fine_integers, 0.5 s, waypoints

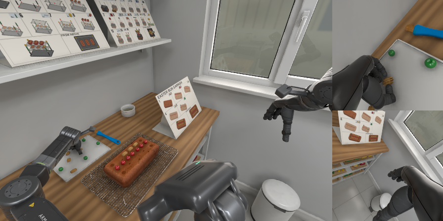R 422 -277 350, 0 0 -100, 100 0 0, 96, tips 15 -12 123, 21 106 124, 4 106 125, -13 107 122, -28 104 102. L 605 607 4, 1 0 -100, -74 -67 0, 11, tips 17 -29 106, 17 -66 107, 7 -44 74, -10 -40 66, -22 -39 60. Base. Camera -32 73 679, 85 5 -52, 5 -100 0
42219,-27652,35036,22229,22183,19,9600,1497,-1205,12306,2111,10565,12424,396,10633,12532,-1253,10669,12163,-2814,10436,10223,60497,60731,351,-28724,12674,-97,1101,1728,-2914,10625,1733,-6645,10741,656,-4384,7388,-958,-4027,6555,-2156,-3919,5973,0,0,0

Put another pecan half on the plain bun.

42199,-27621,35066,22227,22184,30,9600,1492,-1200,12307,2112,10562,12425,393,10631,12533,-1256,10666,12164,-2816,10434,10224,60411,60599,67,-28737,12725,-22,468,1717,-3310,10608,1746,-6046,10734,656,-4385,7399,-962,-4081,6514,-2142,-3920,5984,25,-9,-2
